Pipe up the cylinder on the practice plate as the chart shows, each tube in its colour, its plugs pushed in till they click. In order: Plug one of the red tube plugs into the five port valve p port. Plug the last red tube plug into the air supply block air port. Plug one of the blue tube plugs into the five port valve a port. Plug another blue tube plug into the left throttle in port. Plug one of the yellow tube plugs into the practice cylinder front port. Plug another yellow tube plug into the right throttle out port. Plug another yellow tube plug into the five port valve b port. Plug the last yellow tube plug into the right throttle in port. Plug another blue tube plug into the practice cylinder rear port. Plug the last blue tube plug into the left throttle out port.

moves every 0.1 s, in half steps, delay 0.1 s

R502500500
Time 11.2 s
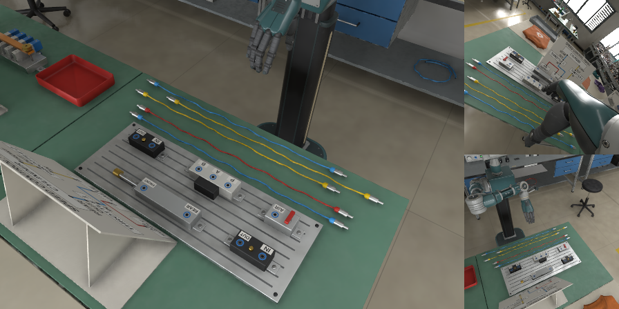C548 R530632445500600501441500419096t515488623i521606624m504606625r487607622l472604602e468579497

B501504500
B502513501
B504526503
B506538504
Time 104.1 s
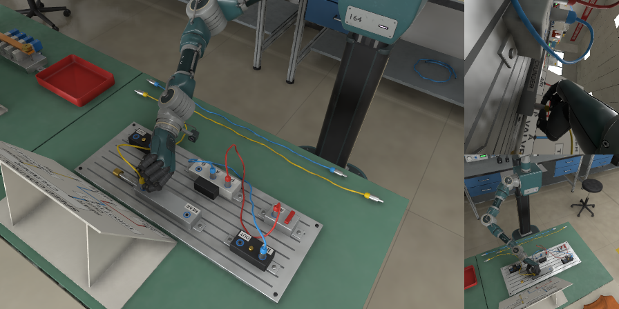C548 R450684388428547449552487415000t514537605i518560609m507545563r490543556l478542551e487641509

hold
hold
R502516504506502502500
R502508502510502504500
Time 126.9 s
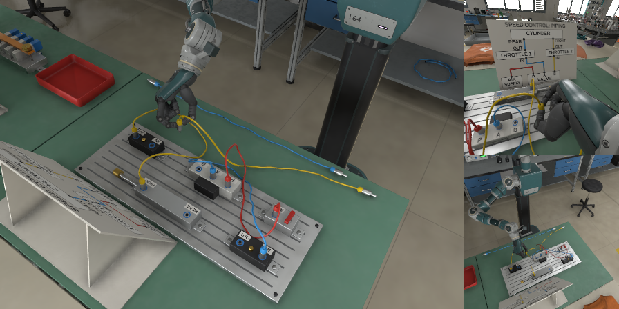C548 R474665416519583448408497461003t518534606i518558608m507545562r490543556l478542551e485633533

R537530469490504494500
R521528485
R508518496
R504510500
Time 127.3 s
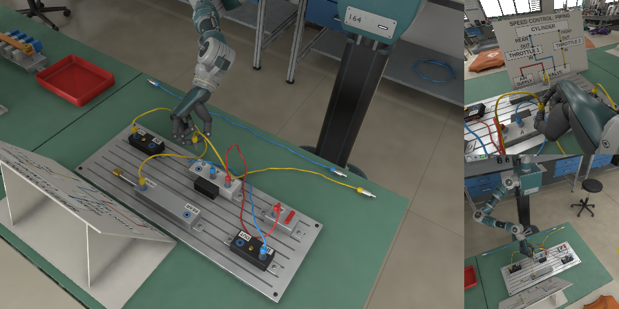C548 R482671408523577440407500464003t518534606i518558608m507545562r490543556l478542551e487641528

hold
hold
hold
R504506488500500504500
R509518476498500506500
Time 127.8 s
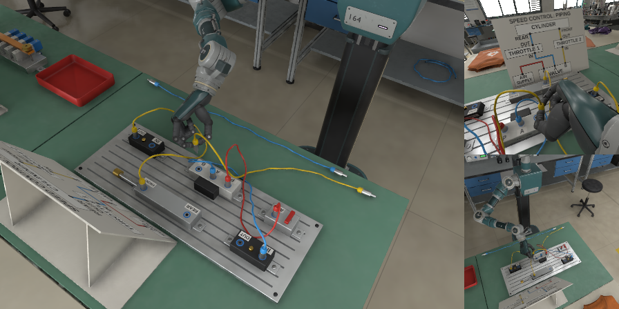C548 R483672408523577440407500464003t518534607i518558609m507545562r490543556l478542551e487641528

R511532474498500506500
R509538480498500506500
R504532490
R504524498
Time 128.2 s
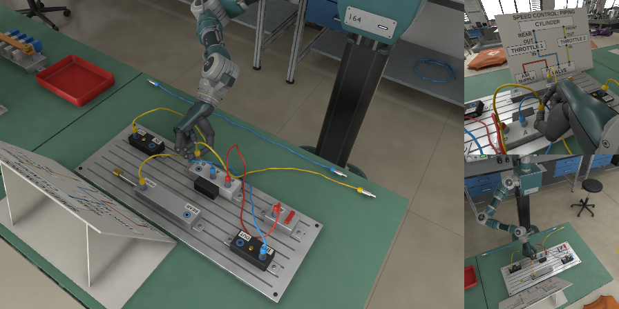C548 R484678403520577439407496464003t518534606i518558609m507545562r490543556l478542551e489646524

R502516500
R502512500
R502508500
Ri502493496
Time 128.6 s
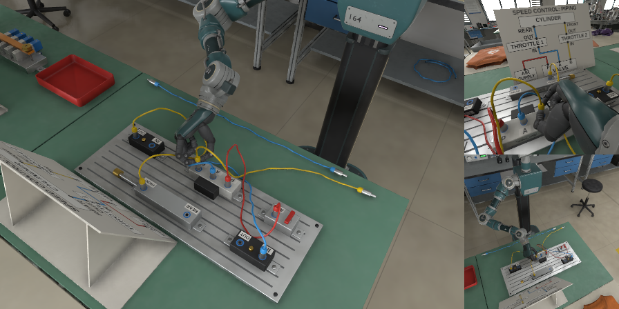C548 R484682403520577439407495464003t518533606i518558608m507545562r490543556l478542551e491648524

Rt500507497i502492496
Rt500509496i502491495
Rt500510496i501490495
Rt500513494i501487493m500500501r500500501
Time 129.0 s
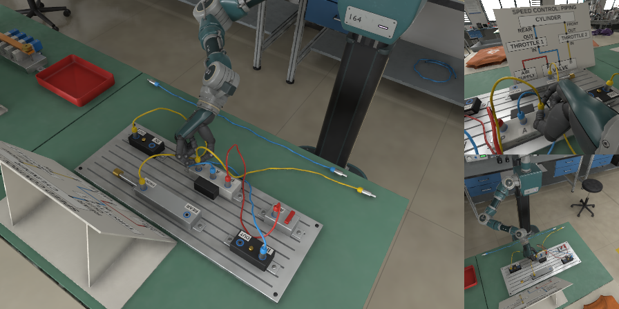C548 R484682403519577439407495464003t519533606i519558608m507545562r490543556l478542551e491649524

R502504502t501521488i503481487l501500501
R502506502500500502500t502526483i502477482
R498504502i499479483
R500510502500502502500i503476481r500500499l500500499
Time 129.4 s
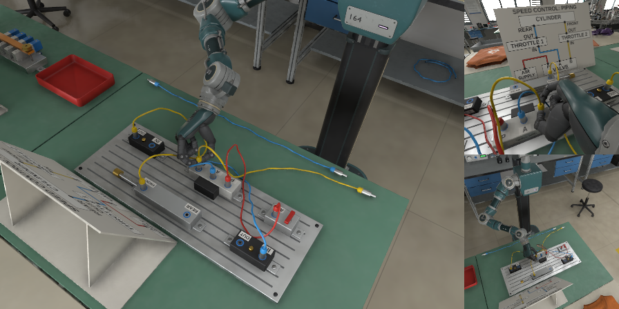C548 R484682403519577439407495464002t517533607i521557609m507545563r490543557l478542552e491649524

R500514504t504527481
R502516504500500504500m500500499e500500504
R502522504500500506500
R502530504500500506500
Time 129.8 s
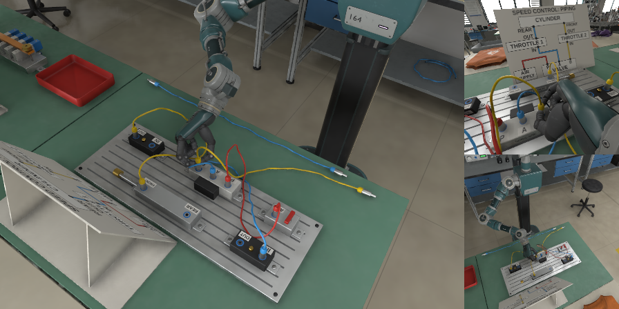C548 R484683403518576438407493464003t518533607i519557609m507545563r490543556l478542551e491649524

R502536504500500504500
R502540504
R502532504
R502532504504502500500
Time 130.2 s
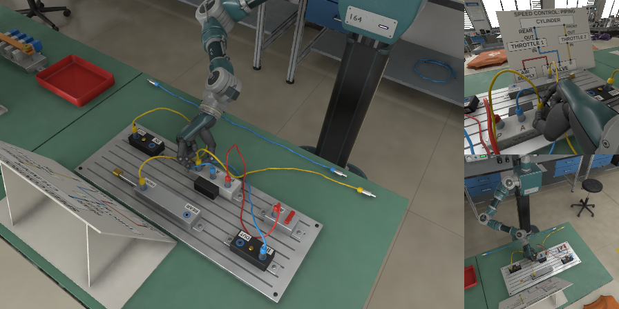C548 R484686403516575436407488464002t521533607i519557609m507545562r490543556l478542551e492651525

hold
hold
R502520502506500496500
R502510502506500494500
